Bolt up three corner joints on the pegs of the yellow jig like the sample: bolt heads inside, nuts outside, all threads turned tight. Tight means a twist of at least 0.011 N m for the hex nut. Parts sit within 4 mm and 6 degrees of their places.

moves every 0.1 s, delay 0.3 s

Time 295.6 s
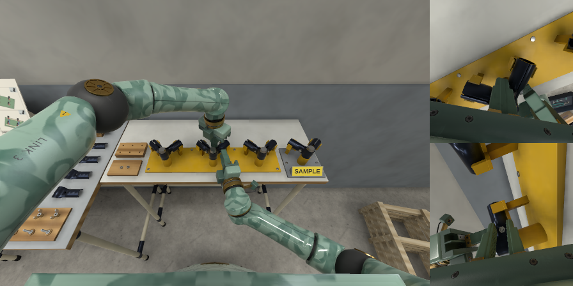C550 R509625348482507598490599491018e577608253 L500625354499600501577502436000e449541310 E500550

R498493496
R500491498
R501490499
R502492496
R502500493
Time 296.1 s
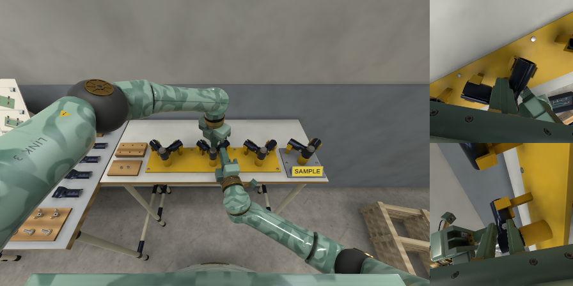C550 R508622348482508598491599490019e577608253 L500625354499600501577502436000e449541310 E500550

R502509495
R502514499
R502509500
R502502499
hold
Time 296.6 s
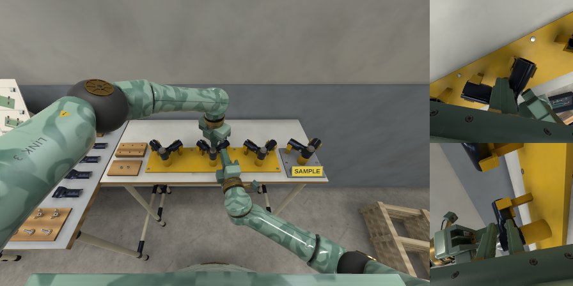C550 R509623347482508598490599491018e578608252 L500625354499600501577502436000e449541310 E500550

hold
hold
R500498501505500495500
R500498503511500489500
R500498502513500487500
R499498500512500488500
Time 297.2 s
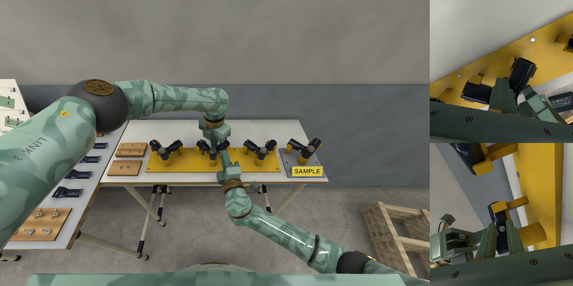C550 R509625347482508598490599491018e577608252 L500625354499600501577502436000e449541310 E500550

R499498500508500493500
R498499500
hold
hold
R500498499500500500482
